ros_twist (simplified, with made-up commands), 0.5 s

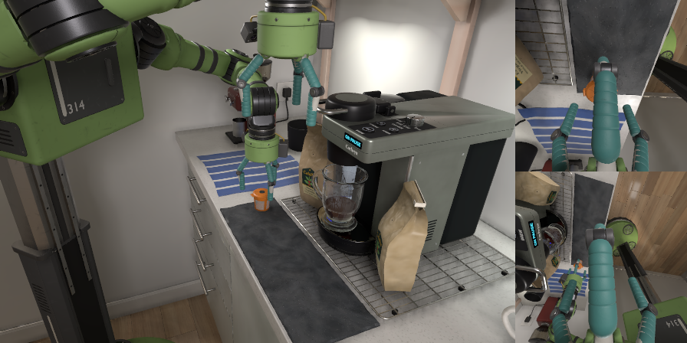R 492 22 357, 0 0 -100, 0 -100 0, 102. L 357 264 68, 2 -1 -100, -24 -97 0, 88. Camera 668 -485 533, -35 82 -46, 92 40 1

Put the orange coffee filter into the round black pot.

right_twist: {linear: {x: 0.000, y: 0.000, z: 0.000}, angular: {x: 0.00, y: 0.00, z: 0.00}}
right_gripper: {position: 0.102}
left_twist: {linear: {x: 0.001, y: -0.003, z: -0.029}, angular: {x: 0.00, y: 0.00, z: 0.00}}
left_gripper: {position: 0.071}
